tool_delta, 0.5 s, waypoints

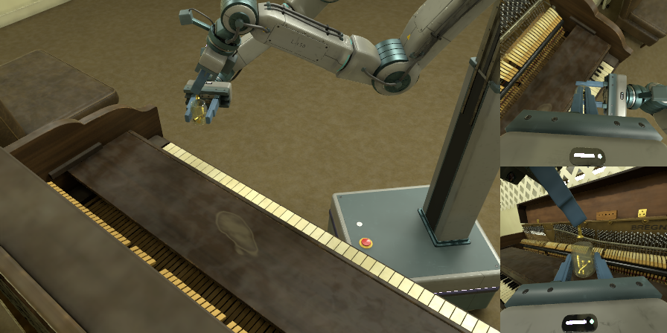R -143 639 865, -17 0 -98, -98 0 17, 39. L -138 562 874, -50 86 8, 17 0 98, 2. Camera 1599, -2 68 73, 100 3 0

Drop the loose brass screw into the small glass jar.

R500500500500500500490 L491501518500500500540
